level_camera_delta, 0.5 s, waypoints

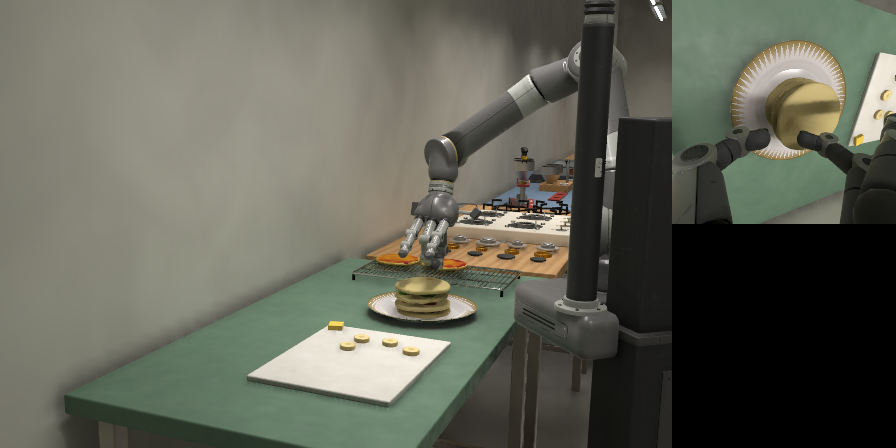R 225 414 1797, -14 94 -31, -38 -34 -86, 32, tips 0 -29 158, 30 125 157, 0 26 160, -30 124 157. Base. Camera 510, 0 17 99, 100 -1 0

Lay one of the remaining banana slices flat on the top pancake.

R504488508500500500499t500500500i500500500m500500500r500499501 B500500500
